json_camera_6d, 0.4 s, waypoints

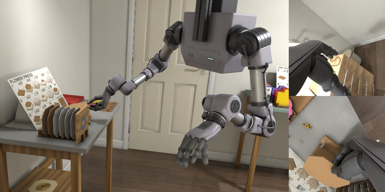R -325 52 1580, -97 22 -9, 18 92 35, 0, tips 15 39 124, 21 53 126, 5 53 125, -12 42 56, -28 40 52. L 155 209 853, -15 99 -1, 83 13 55, 96, tips 15 12 123, 26 -105 124, 5 -106 125, -16 -106 122, -40 -102 103. Base. Camera 606, 6 -96 -28
{"right": {"position": [-0.325, 0.052, 1.580], "rotation": [-0.164, -0.322, 0.933, 0.176, 0.921, 0.348], "gripper": 0.000, "thumb": [0.015, 0.039, 0.124], "index": [0.021, 0.053, 0.126], "middle": [0.005, 0.053, 0.125], "ring": [-0.012, 0.042, 0.056], "little": [-0.028, 0.040, 0.052]}, "left": {"position": [0.155, 0.209, 0.853], "rotation": [-0.541, -0.076, 0.838, 0.828, 0.129, 0.546], "gripper": 0.096, "thumb": [0.015, 0.012, 0.123], "index": [0.026, -0.105, 0.124], "middle": [0.005, -0.106, 0.125], "ring": [-0.016, -0.106, 0.122], "little": [-0.040, -0.102, 0.103]}, "base": [0.000, 0.000, 0.000]}

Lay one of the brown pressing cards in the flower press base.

{"right": {"position": [-0.328, 0.090, 1.592], "rotation": [-0.155, -0.335, 0.929, 0.198, 0.911, 0.361], "gripper": 0.000, "thumb": [0.016, 0.052, 0.119], "index": [0.021, 0.047, 0.123], "middle": [0.005, 0.047, 0.122], "ring": [-0.011, 0.042, 0.057], "little": [-0.027, 0.040, 0.052]}, "left": {"position": [0.155, 0.209, 0.853], "rotation": [-0.541, -0.076, 0.838, 0.828, 0.128, 0.546], "gripper": 0.096, "thumb": [0.015, 0.012, 0.123], "index": [0.026, -0.105, 0.124], "middle": [0.005, -0.106, 0.125], "ring": [-0.016, -0.106, 0.122], "little": [-0.040, -0.102, 0.103]}, "base": [0.000, 0.000, 0.000]}
